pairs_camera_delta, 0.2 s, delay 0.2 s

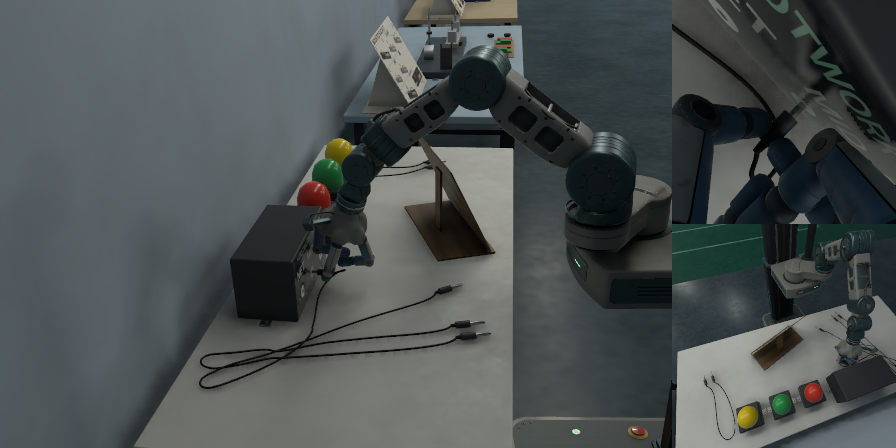R -15 93 1595, -26 80 54, 15 -52 84, 4, tips 0 -26 156, -24 0 99, 0 -3 145, -21 0 125. Base. Camera 833, -6 -90 -44

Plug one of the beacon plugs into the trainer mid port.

position x=-1 y=-1 z=+0 rotation rx=+0.1 ry=-0.2 rz=+0.4 grip=+10 thumb thumb_x=+0 thumb_y=-4 thumb_z=+2 index index_x=+0 index_y=+0 index_z=+0 middle middle_x=+0 middle_y=+13 middle_z=+8 ring ring_x=+1 ring_y=+0 ring_z=+0 | base forward=+0 left=+0 turn_left=+0.0
